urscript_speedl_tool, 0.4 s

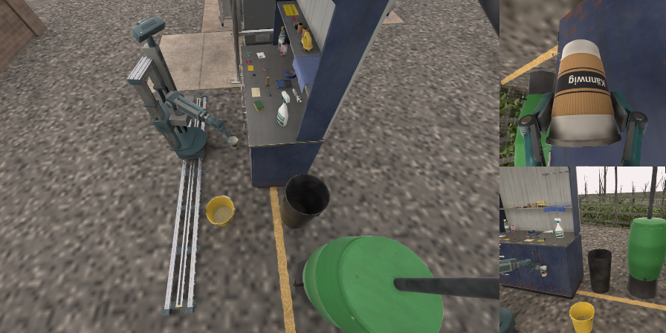R -190 1461 1136, 58 72 -37, 53 0 85, 73. Base. Camera 2069, -2 86 51, 100 2 0

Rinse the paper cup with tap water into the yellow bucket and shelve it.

speedl(in_tool([0.000, 0.000, 0.000, 0.00, 0.00, 0.00]), a=5)
rq_move(64)
set_base([-0.005, 0.027, 0.057])
